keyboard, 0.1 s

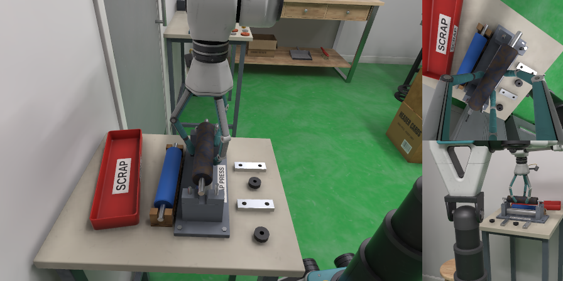R 3 361 442, 0 100 0, 100 0 -2, 53, tips 0 -29 199, 29 19 200, -30 18 200. Camera 468, 2 60 80, 100 -3 0

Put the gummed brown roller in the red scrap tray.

> a25 r1 w2 k1 q1 j1 x15 thumb 0 3 -1 index -1 -2 -1 middle 1 -2 0
